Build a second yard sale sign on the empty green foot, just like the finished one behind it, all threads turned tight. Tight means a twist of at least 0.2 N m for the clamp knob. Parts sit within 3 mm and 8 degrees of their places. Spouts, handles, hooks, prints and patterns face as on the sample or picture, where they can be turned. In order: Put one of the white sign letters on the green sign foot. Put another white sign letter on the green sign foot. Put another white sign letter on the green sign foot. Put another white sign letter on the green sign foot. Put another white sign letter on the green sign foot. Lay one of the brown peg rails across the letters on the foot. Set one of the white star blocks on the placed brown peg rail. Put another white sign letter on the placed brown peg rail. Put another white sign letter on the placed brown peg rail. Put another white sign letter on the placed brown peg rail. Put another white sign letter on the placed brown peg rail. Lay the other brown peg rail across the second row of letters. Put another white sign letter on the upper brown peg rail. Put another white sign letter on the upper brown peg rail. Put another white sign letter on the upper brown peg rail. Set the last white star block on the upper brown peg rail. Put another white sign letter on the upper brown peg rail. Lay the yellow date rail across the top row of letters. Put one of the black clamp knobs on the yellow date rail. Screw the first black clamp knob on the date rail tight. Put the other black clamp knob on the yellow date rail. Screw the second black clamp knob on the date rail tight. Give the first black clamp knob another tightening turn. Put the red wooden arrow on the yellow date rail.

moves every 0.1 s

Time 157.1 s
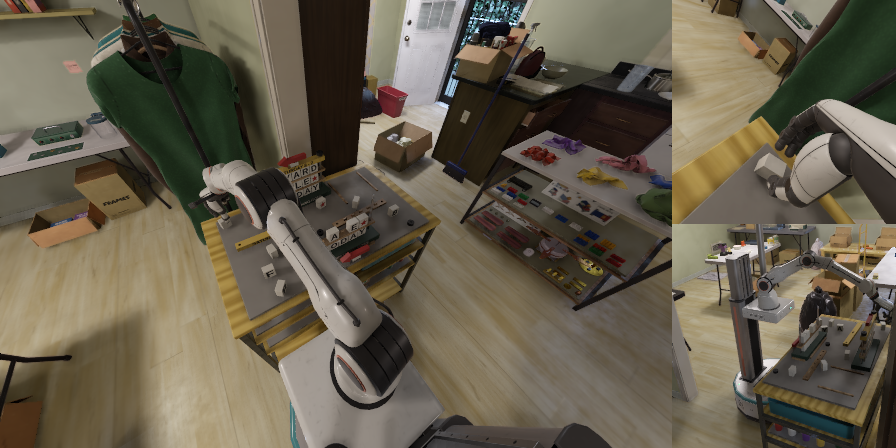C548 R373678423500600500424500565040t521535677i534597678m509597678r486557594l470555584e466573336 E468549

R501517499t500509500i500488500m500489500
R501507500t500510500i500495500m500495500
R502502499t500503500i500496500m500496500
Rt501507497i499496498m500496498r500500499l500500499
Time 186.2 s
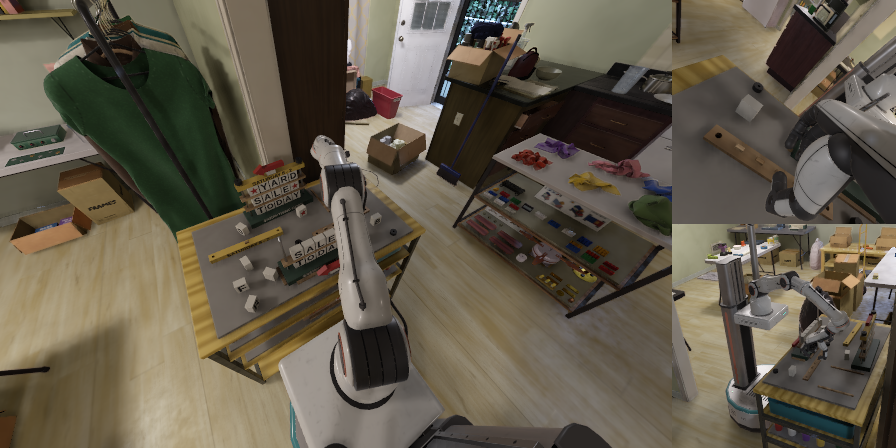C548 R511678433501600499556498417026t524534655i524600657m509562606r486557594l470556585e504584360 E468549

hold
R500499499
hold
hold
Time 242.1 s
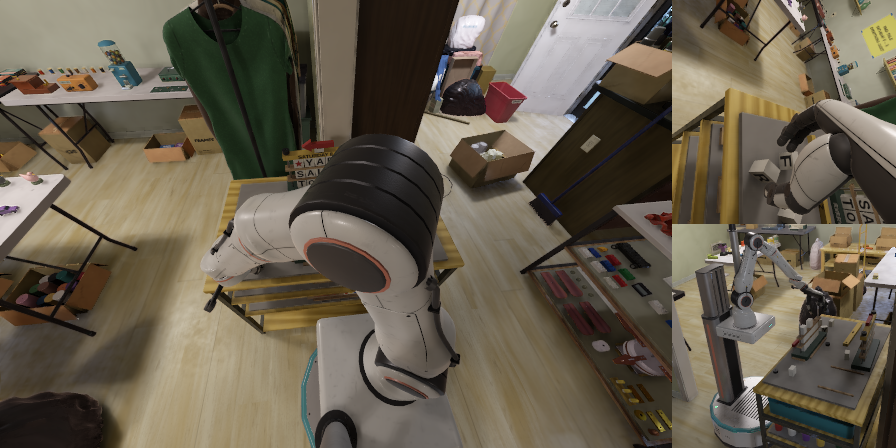C552 R423668342519594529416501554065t521523676i533609678m509610678r486557594l470555584e507532281 E494553

hold
hold
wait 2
R501499501
hold
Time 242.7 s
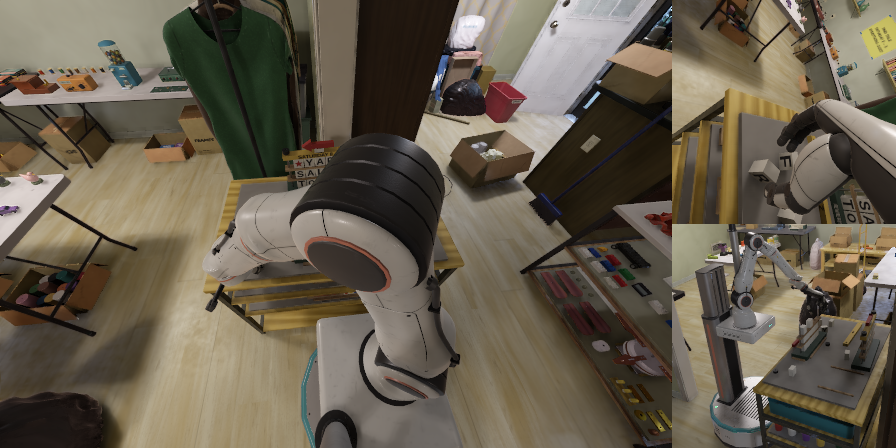C552 R423668342518594529416500554065t521523676i533609678m509610678r486557594l470555584e507532282 E494553

hold
hold
R503506502t500505500i500495500m500495500
R505514505500501501500t500511500i500489500m500489500
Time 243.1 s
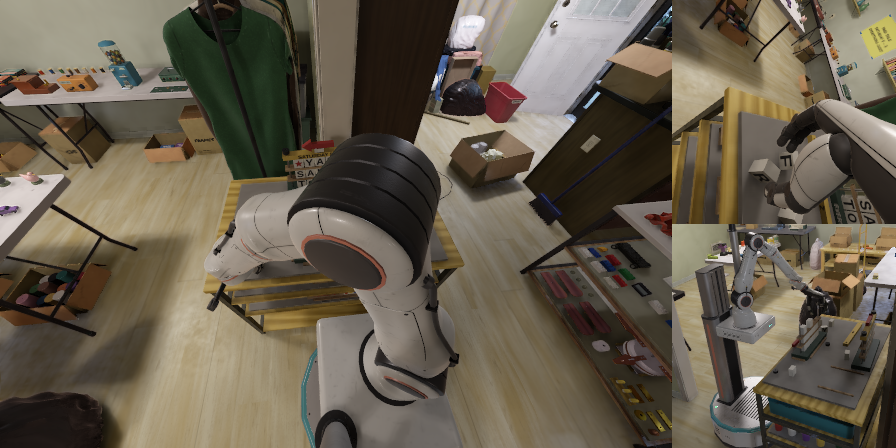C552 R423669343518594529416500554064t521523676i533609678m509609678r486557594l470555584e506532282 E494553

R507523508t500512500i500489500m500488500
R507527509t500510500i500489500m500488500
R507524508501500500500t500509500i500489500m500488500
R505517505t500508500i500489500m500488500
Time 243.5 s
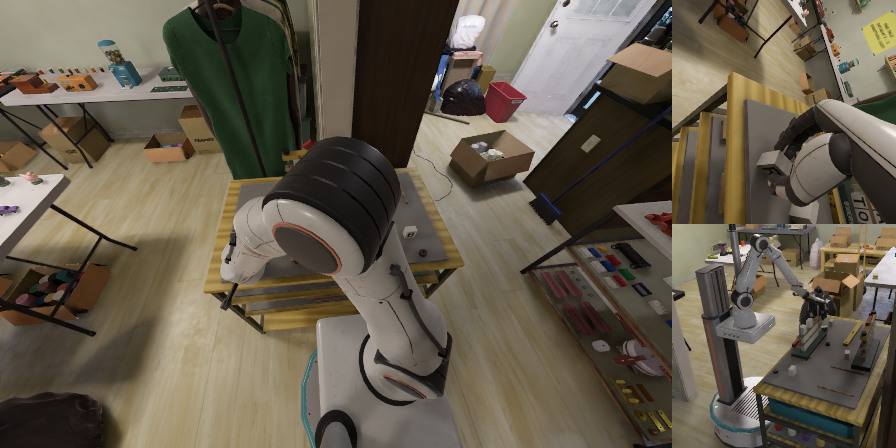C552 R426681347518594529416499554032t521538676i533592678m509591678r486557594l470555584e500536287 E494553

R503508502t500509500i500495500m500495500
Rt500508500i500495500m500496500
Rt500502499i500498499m500498499r500500499
Rt501511496i499492497m499492496r500500496l501501497
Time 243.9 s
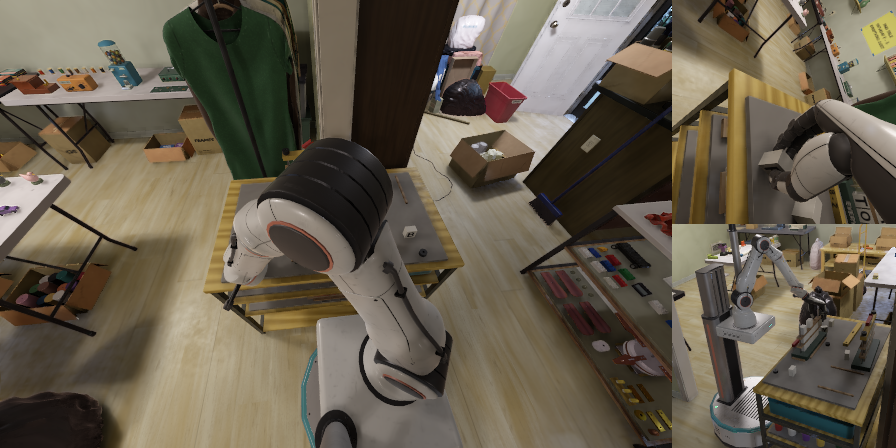C552 R426682347518594530416499554024t521542677i533588678m509587678r486557594l470555584e499537288 E494553

Rt502521493i498488496m499488495l501501496
Rt503524492m499488495r500500496
Rt503525492i498488496m500488495r500500496l501501496
Ri498487496m500488495r500500496
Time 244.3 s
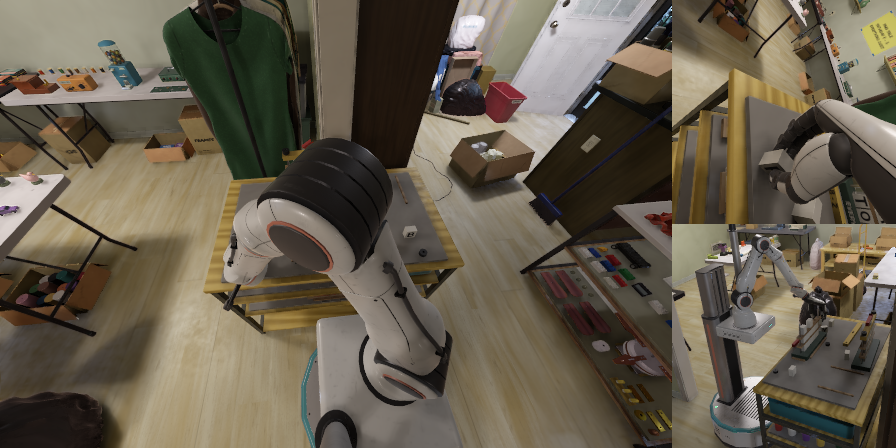C552 R426682347518594530416499554021t522543676i533587677m509585677r486557589l470557580e499537288 E494553

Rr500501496l501501497
Rr500501496l500501497
hold
R501498500r500501496l500501497
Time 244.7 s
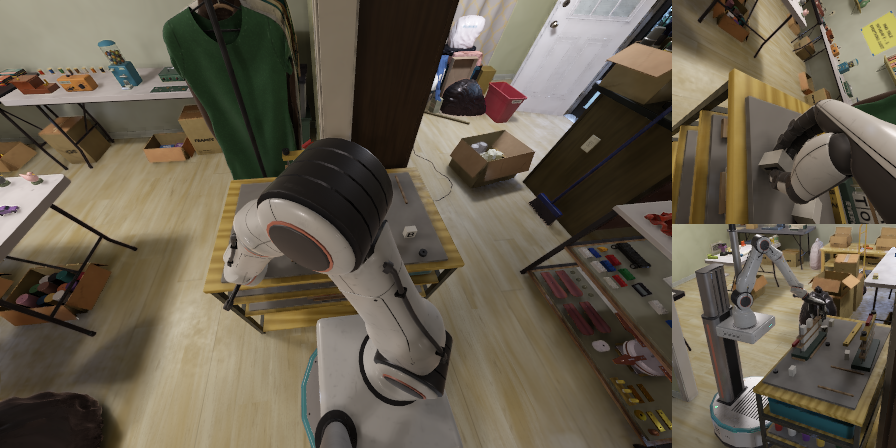C552 R426682347518594530416499554021t521543676i533586678m509585677r486558584l470558576e499537288 E494553

R502491500
R503480499500501500500r500501497l500501497
R506467499500502500500r499502498
R511457499500503500500
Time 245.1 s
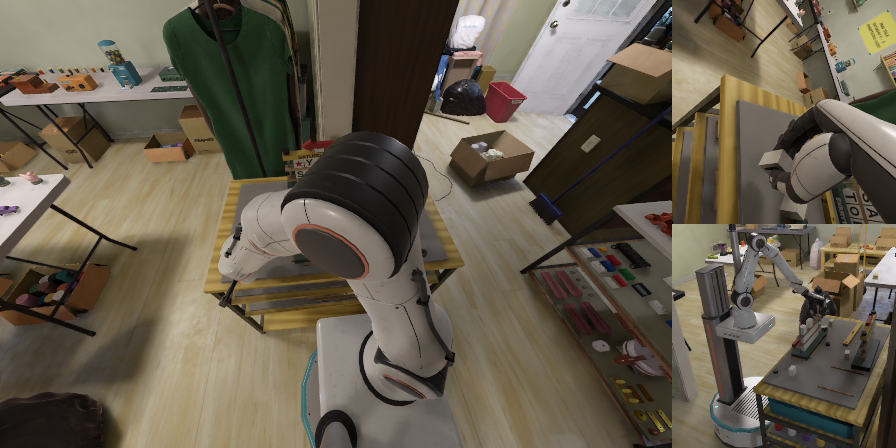C552 R428672347518594530417499556021t521543676i533586678m509585677r486559581l469559573e505533284 E494553

R517453499500505500500
R522454499500507499500r500502499
R526456500500508499500
R529457501500509499500
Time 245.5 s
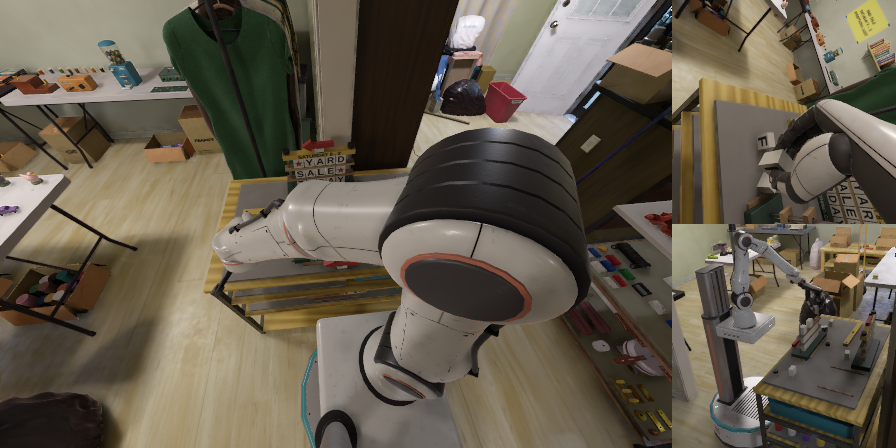C552 R436654347520594528422498563021t521543676i533586678m509585677r486561580l469559572e523528275 E494553

R533458502500510499500
R535460504499511498500
R537464506499512498500
R539466509500513498500
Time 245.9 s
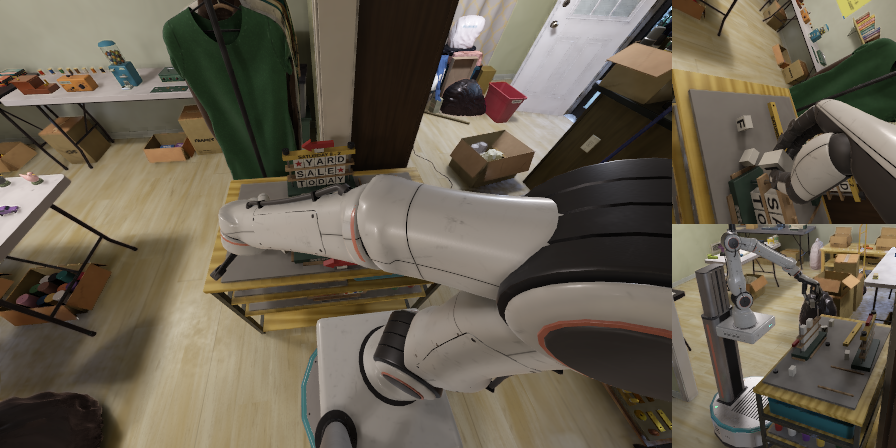C552 R453635349525594523435498576021t521543676i533586678m509585677r486561580l469559572e540526266 E494553

R542471513500514499500
R544476516499515499500
R547481519499515498500
R548487522500515498500
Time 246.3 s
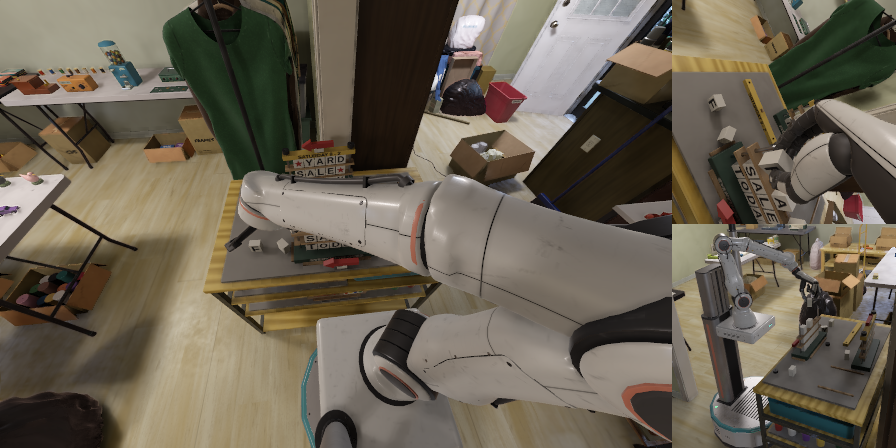C552 R472626355529594516452499588021t521543676i533586678m509585677r486561580l469559572e549528259 E494553

R549493524500515499500
R548498525500514499500
R548502524501514499500
R548505523501513498500
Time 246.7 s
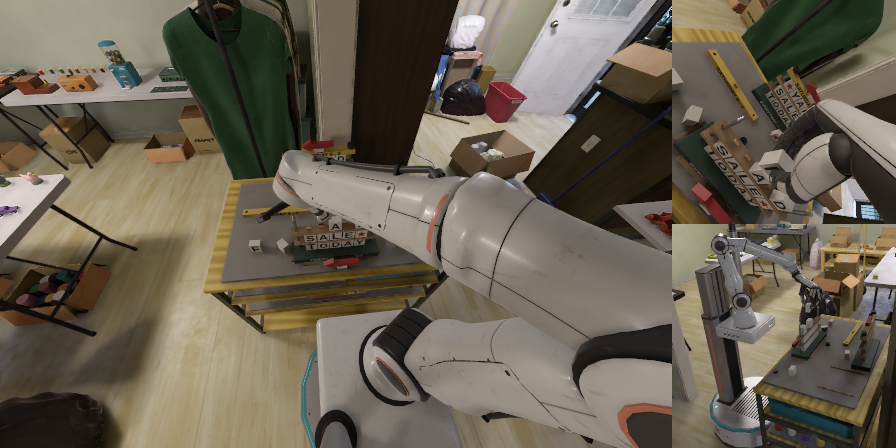C552 R493626365531595509472500596021t521543676i533586678m509585677r486561580l469559572e548528254 E494553

R547508521500512498500
R543510519500511499500
R531513512501508499500
R519513506501504499500
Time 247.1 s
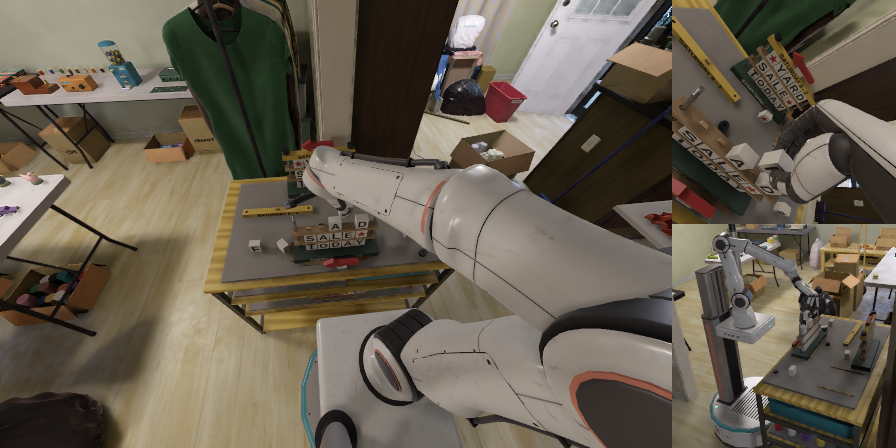C552 R508631371532595504485501599021t521543676i533586678m509585677r486561580l469559572e544528254 E494553

R509509502
R503503501501501499500
hold
hold
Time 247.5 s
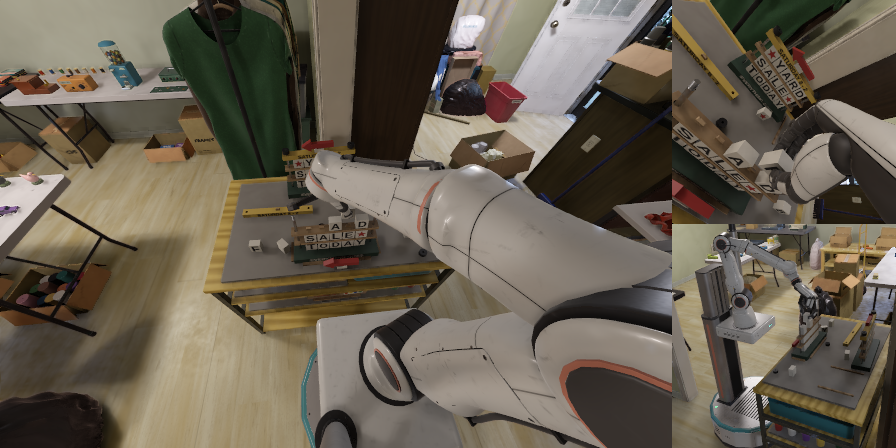C552 R509632372533594505486500599021t521543676i533586678m509585677r486561580l469559572e543528255 E494553

R503501499501500499500
R504504498501501500500
R503512498
R502520499
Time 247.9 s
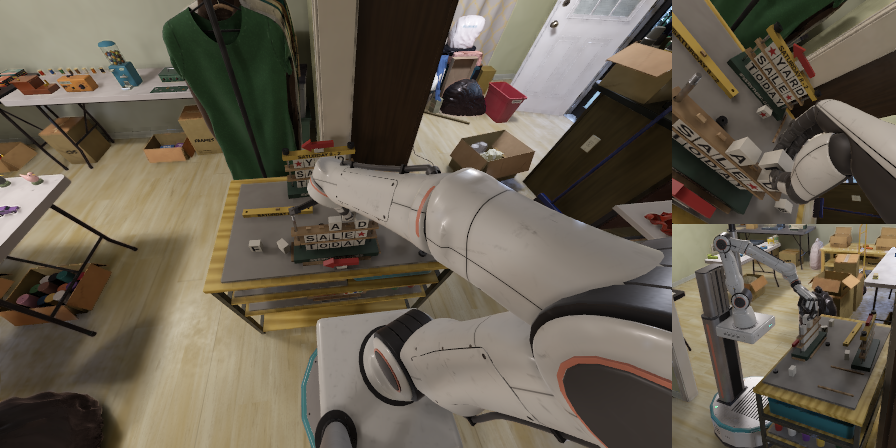C552 R510636372533594505487499599021t521543676i533586678m509585677r486561580l469559572e543528256 E494553

R501524500
R501523499
R501516499
R501509500
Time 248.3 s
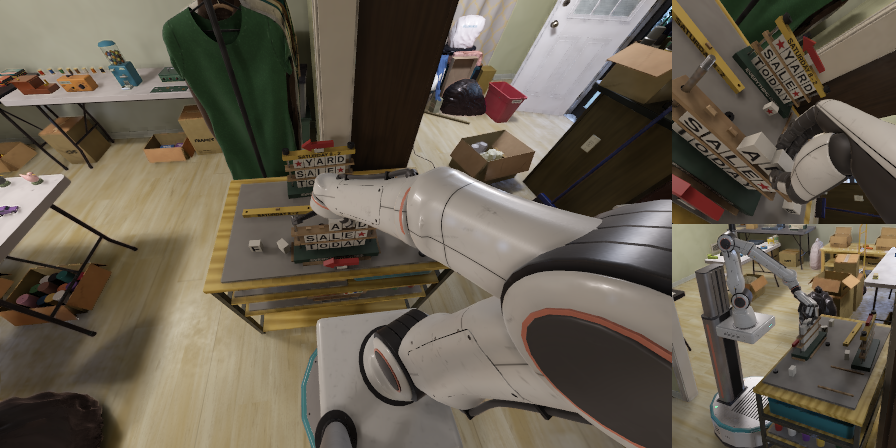C552 R510644372533594505487499599021t521543676i533586678m509585677r486561580l469559572e540527260 E494553

R501507499
R501508499
hold
R500501500
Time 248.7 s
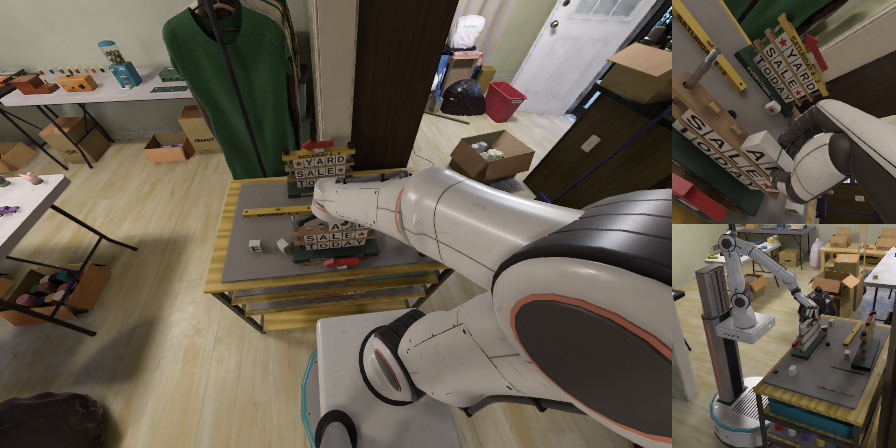C552 R510647372533594505487499599021t521543676i533586678m509585677r486561580l469559572e539527262 E494553

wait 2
R501499500t501518495i499491497m499491497
Rt500506499i500497499m500497499
R501498500t500499500i500501500m500501500
Rt500499500
Rt500499500i500502500m500502500
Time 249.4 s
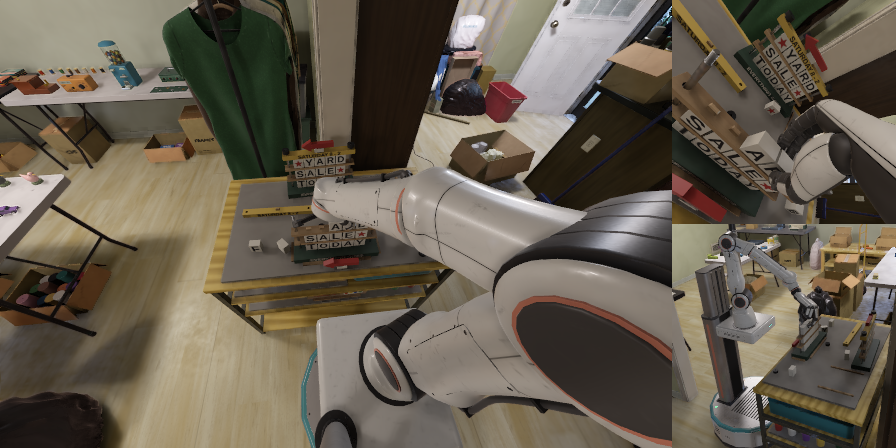C552 R510646372533594505487499599025t521541676i533588678m509587678r486561580l469559572e539527262 E494553

Rt500498500i500502500m500502500
Rt500496500i500507500m500507500r500499502l500499502
Rt500495500m500507500r500500505
Rt500498500r500499506l501497507
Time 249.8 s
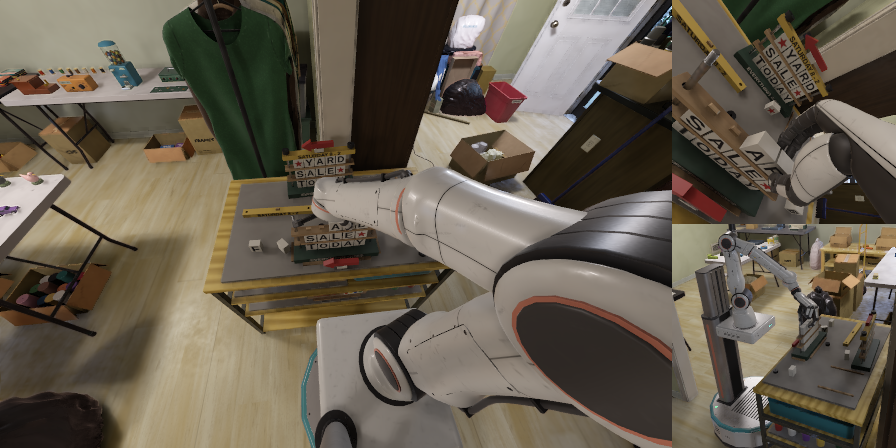C552 R510646372533594505487499599034t521537676i533593678m509593678r486560582l469559574e539527262 E494553

R500498500t500499500i500503500m500504500r500495506l501499504
R500490500t500498500i500503500m500504500r500496506l501498507
R500479500r500498506l501499506
R499465501501499500500i500502500r500501505
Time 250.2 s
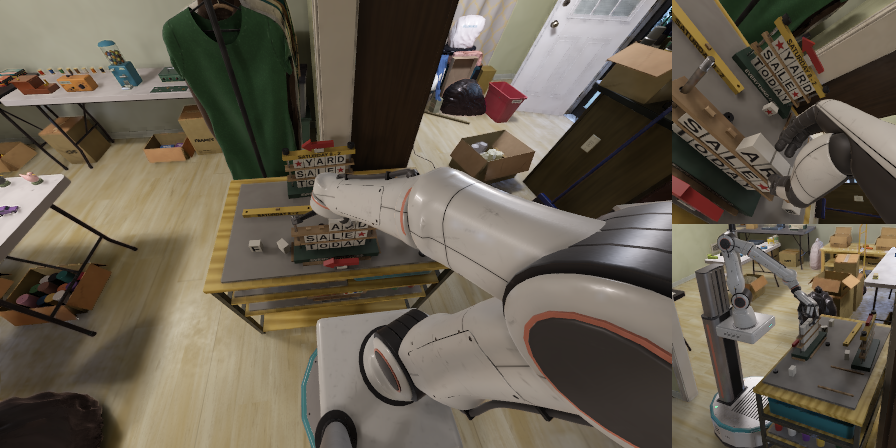C552 R510642372533594505487499599041t521535676i533597678m509598678r486556590l470556581e541527259 E494553

R496459506503498500500r500500503
R491473522504496501500r500500502l500500501
R488495538504495501500l500500501
R488513546504496500500
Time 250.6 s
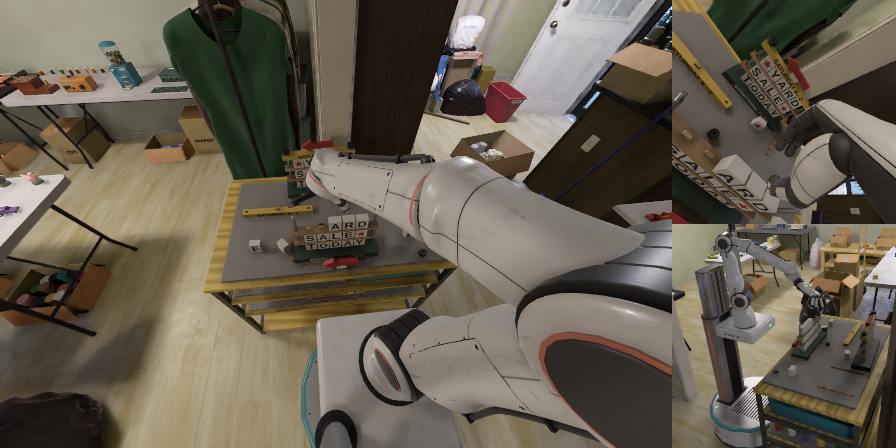C552 R506631381532594512481494598042t521535676i533598678m509599678r486557593l470556584e540527260 E494553

R489521547505496501500
R490526545505496501500
R491528543505496501500
R491531543505495502500
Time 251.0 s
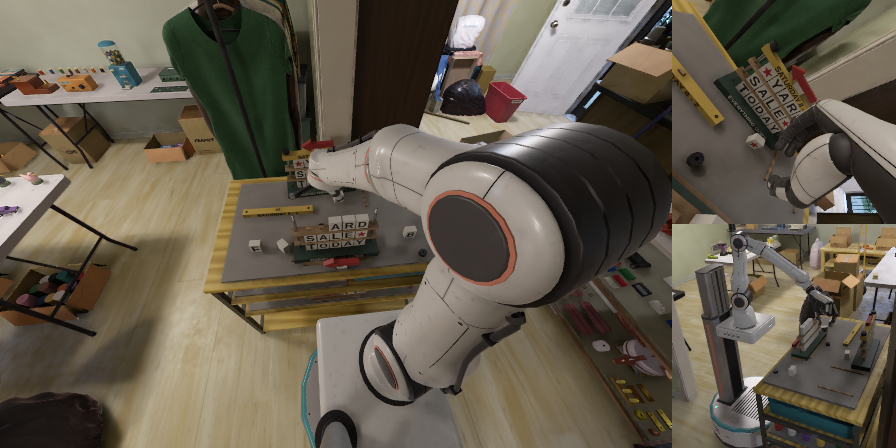C552 R501641402531593518476489596042t521535676i533598678m509599678r486557594l470556585e530527280 E494553

R492531541505495502500
R492533541505496502500
R493534540505497502500
R496535536505497501500
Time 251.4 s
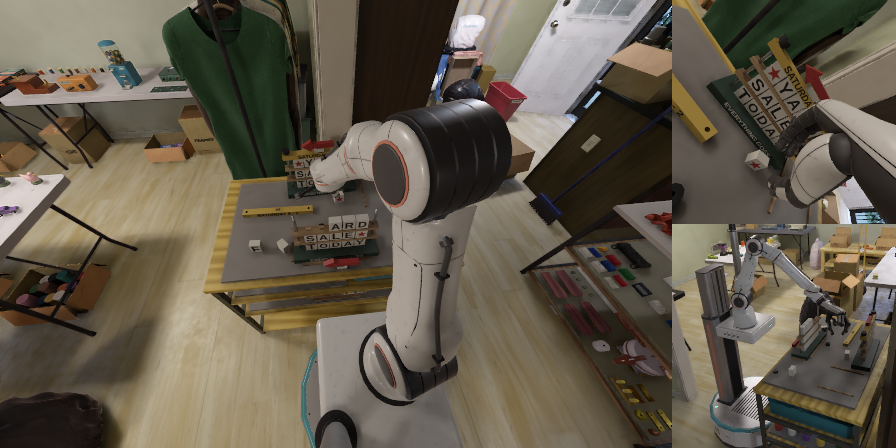C552 R498655420528593525471483594042t521535676i533598678m509599678r486557594l470556585e523533301 E494553

R499535531504497501500
R501529521
R503521512502499501500
R503510505
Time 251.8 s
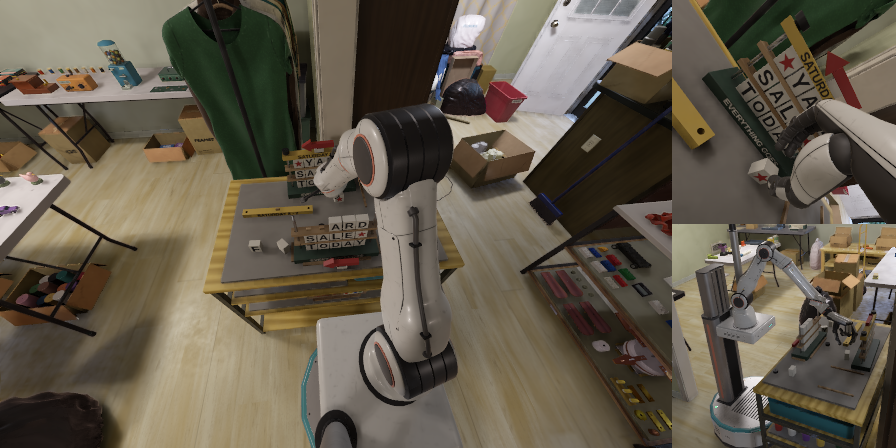C552 R498668431527592528469480593042t521535676i533598678m509599678r486557594l470556585e520541314 E494553

R501503500
hold
hold
R504506502501500500500
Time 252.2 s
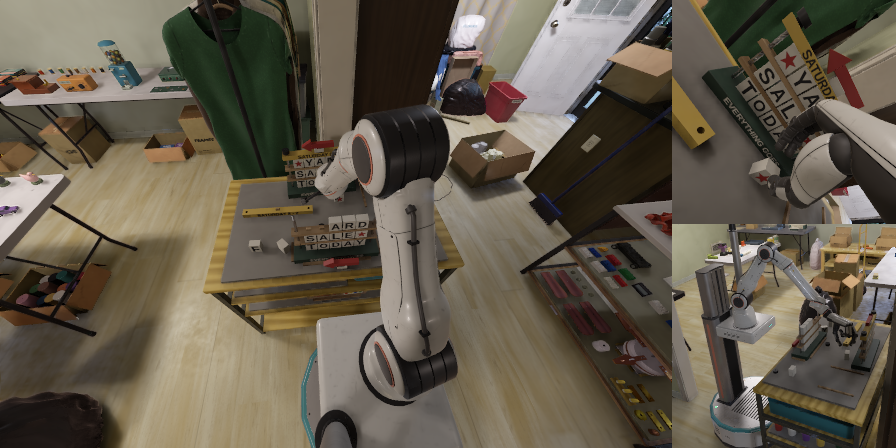C552 R498668431526592529469479593042t521535676i533598678m509599678r486557594l470556585e520541315 E494553

R507513505
R509521507501501501500
R510525508
R508523506
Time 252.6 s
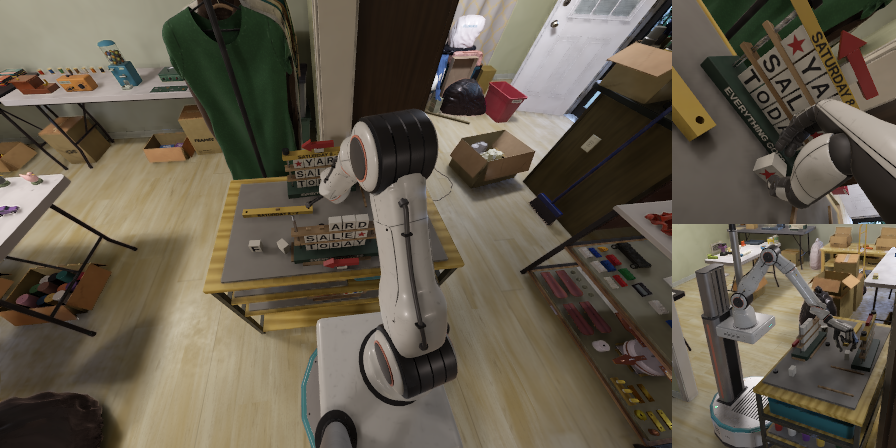C552 R501677434526592530469478593042t521535676i533598678m509599678r486557594l470556585e519546321 E494553

R506516504
R503507501
hold
hold
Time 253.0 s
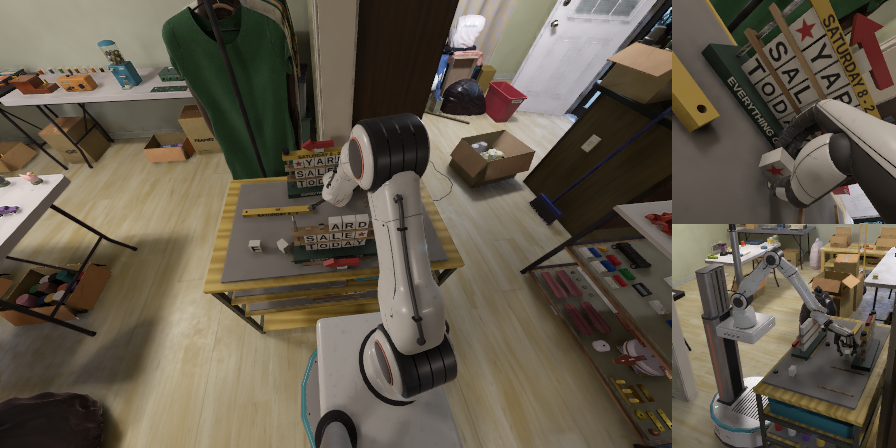C552 R502682436526592530469478593042t521535676i533598678m509599678r486557594l470556585e519549325 E494553

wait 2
Rt500504500i500496500m499495500
Rt500510500i500490500m499489500
Rt500511500i500489500m500488500
Rt500509500i500496500m500495500
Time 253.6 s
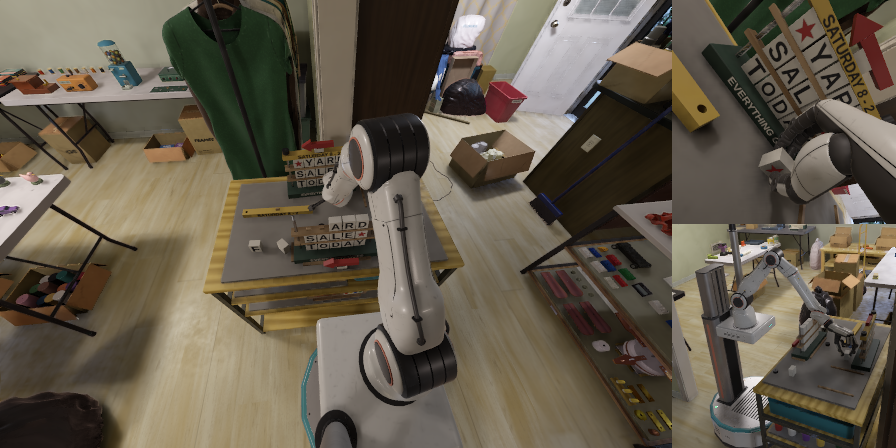C552 R502682436526592530469478593026t521542676i533590678m509590678r486557594l470556585e519549325 E494553

Rt500497500i500496500
Rt501507498i500497499m500496498r500500498l501500499
Rt502517495i499491497m500490496r500500496l501500496
Rt503527491i498489496m499487495r500500496
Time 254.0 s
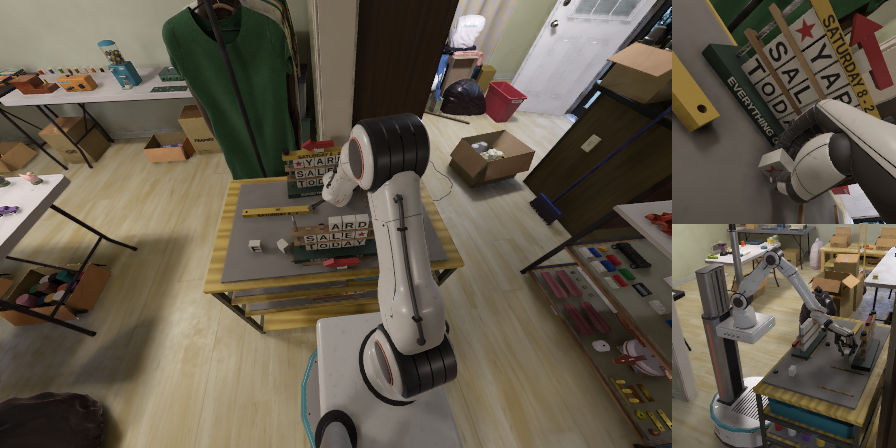C552 R502682436526592530469478593023t521543676i534587678m509588677r486557592l470556583e519549325 E494553

Rt503525492r500500496l501501496
Rt503526492i498489497r500500496l501501496
Rm500488495r500500496
Rr500501496l500501497
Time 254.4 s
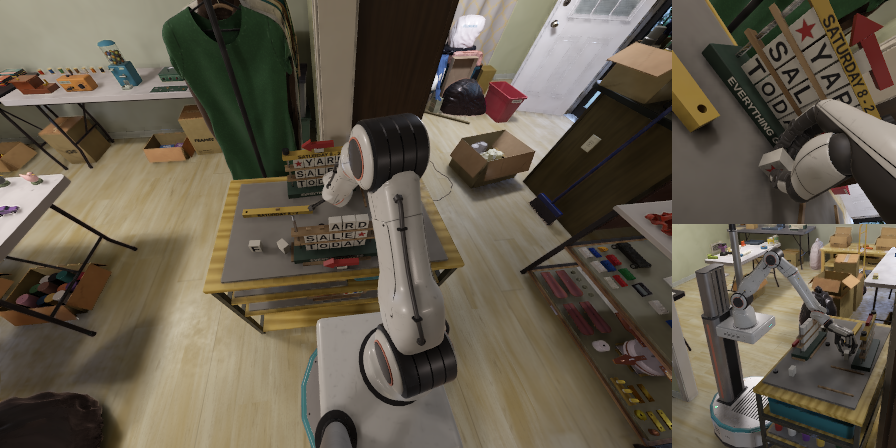C552 R502682436526592530469478593021t521544676i533587678m509587677r486557587l470557578e519549325 E494553

Ri499488496r500501496l500501497
R501494499
R500486498t502525492r499501496l500501497
R499475493
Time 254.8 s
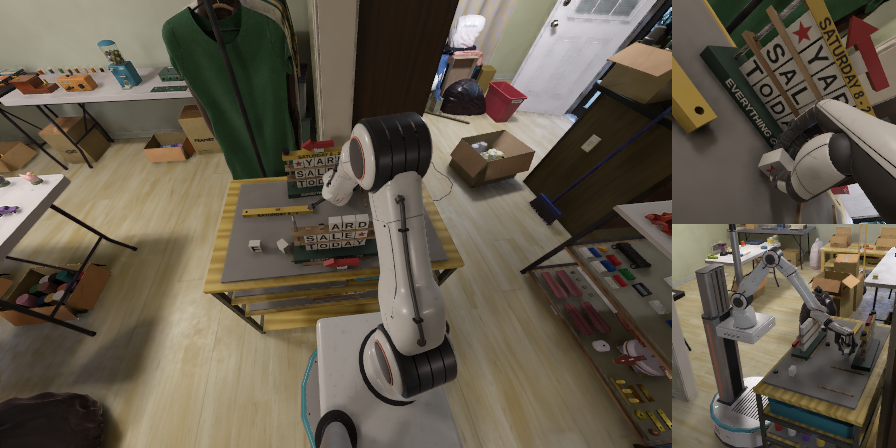C552 R502679435526592530469478593021t521544676i534587677m509587677r486558583l470558575e520547323 E494553

R496464486
R494457479500501500500r500502499l500501498
R492456474
R491458470499502499500
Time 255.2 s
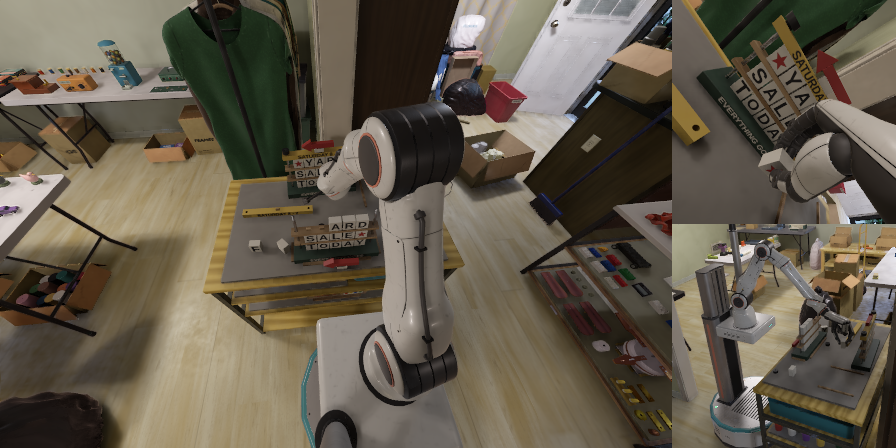C552 R500662427526592531470477593021t521544676i534587677m509587677r486559580l469559572e522537309 E494553

R490462467r499502499
R488465465498502500500
R486468464498503500500
R484471462498503499500
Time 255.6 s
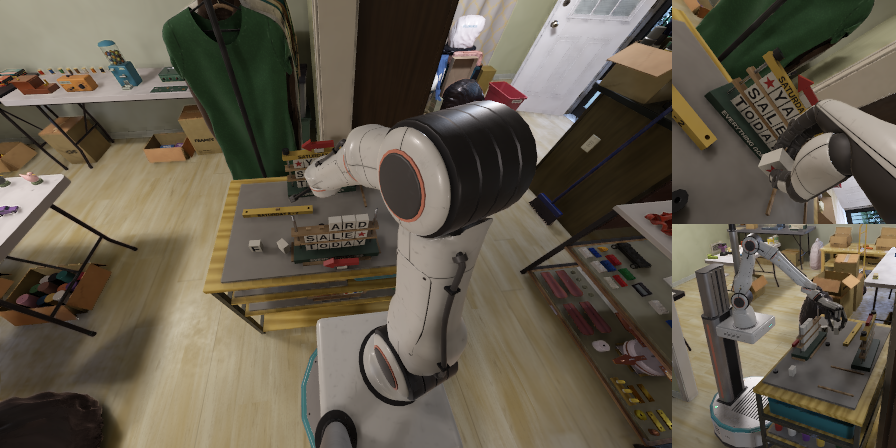C552 R494647412527592529474478594021t521544676i534587677m509587677r485561580l469560572e525530291 E494553

R483474458498503499500
R483480457497503499500
R482484455497503499500
R481488453497503499500
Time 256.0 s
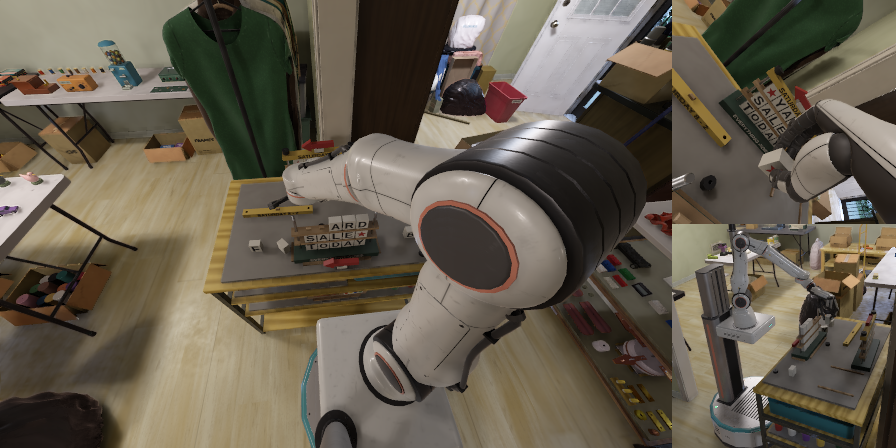C552 R487637394529592526477480595021t521544676i534587677m509587677r485561580l469560572e530527276 E494553

R481491453497503499500
R481495455497503500500
R481499457497503500500
R484505464497502499500
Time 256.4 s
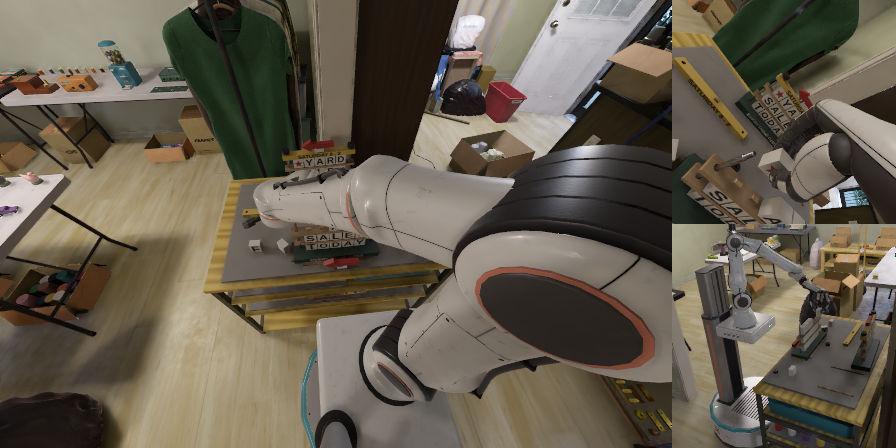C552 R478635374530592524481481596021t521544676i534587677m509587677r485561580l469560572e535526269 E494553

R489511477
R495511489498501500500
hold
hold
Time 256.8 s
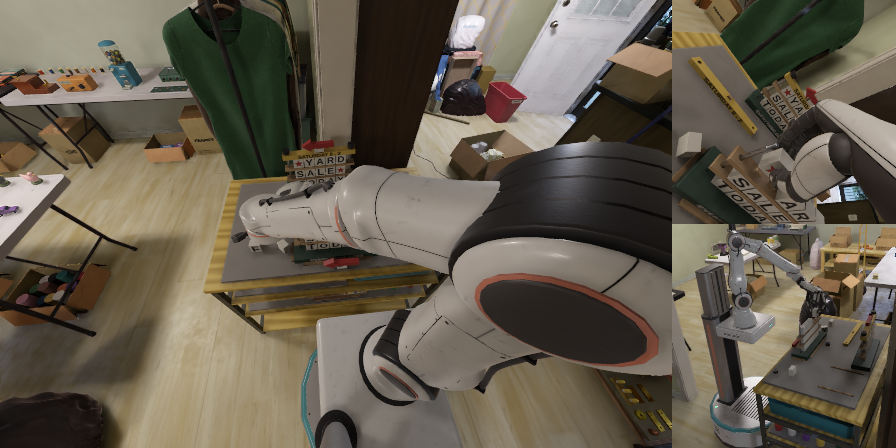C552 R475639368531592522482483597021t521544676i534587677m509587677r485561580l469560572e534526270 E494553

R501500500
R501500500499500500500
hold
hold
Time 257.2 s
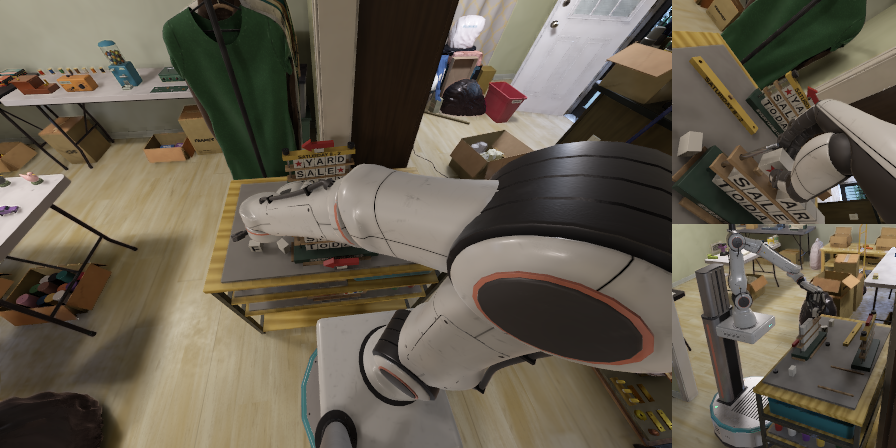C552 R475639368531593521482484597021t521544676i534587677m509587677r485561580l469560572e534526270 E494553

R503501499500502501500
R504503498500504501500
R504508499
R502513500
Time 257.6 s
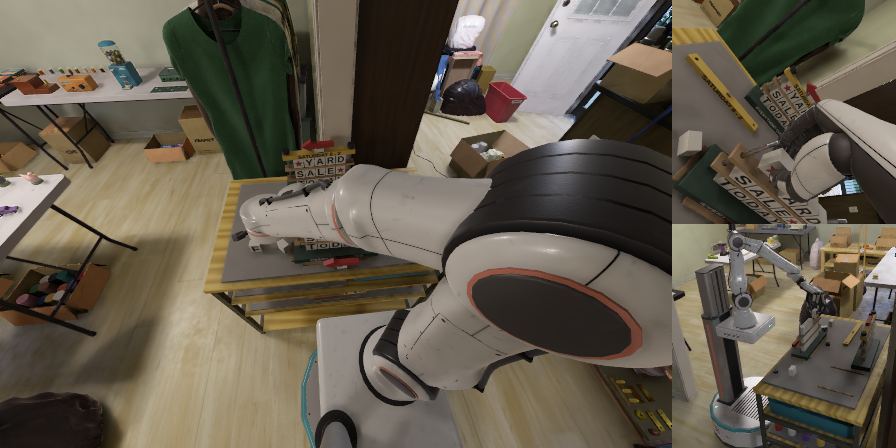C552 R476641367531593520486484598021t521544676i534587677m509587677r485561580l469560572e533526271 E494553

R501512500
R501508499
R501507499
R501507500
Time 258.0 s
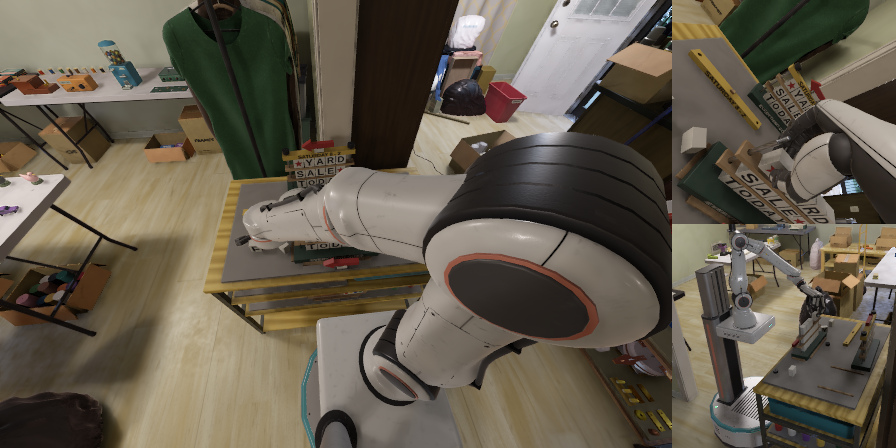C552 R476645367531593520486484598021t521544676i534587677m509587677r485561580l469560572e530527273 E494553

hold
R501501499
hold
hold
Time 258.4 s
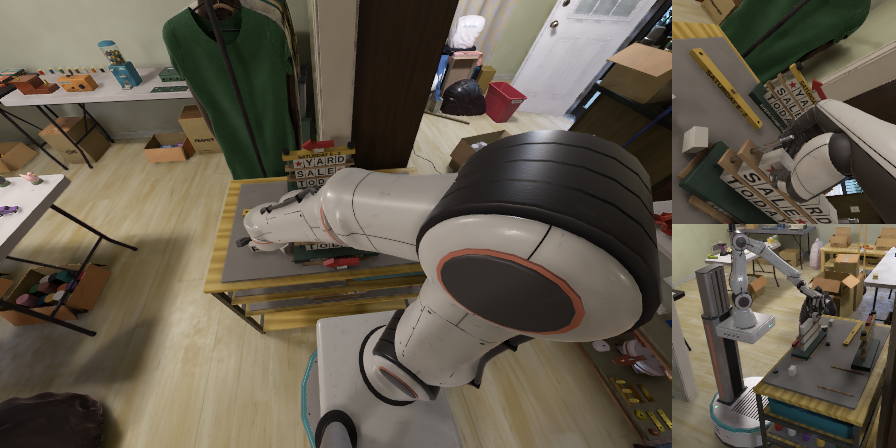C552 R476646367531593520486484598021t521544676i534587677m509587677r485561580l469560572e529527274 E494553

R501500500t502519494i498492498m499491497
R501499500t501507498i499497499m500497499
Rt500499500i500501500m500501500
R501498500t500499500m500501500
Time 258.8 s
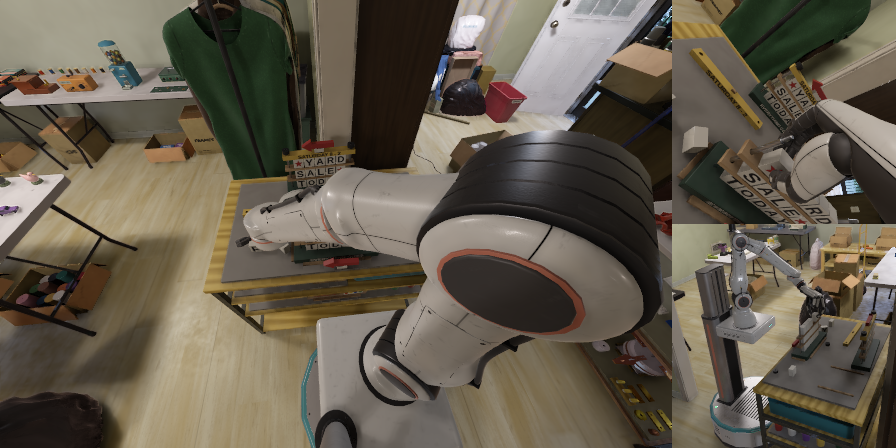C552 R476646367531593520486484598024t521542676i534588678m509589678r485561580l469560572e529527274 E494553

Rt500498500i500502500m500502500
Rt500498500i500502500m500502500
Rt500495500i500506500m500506500r500499502l500499502
Ri500506500m500506500r500500505
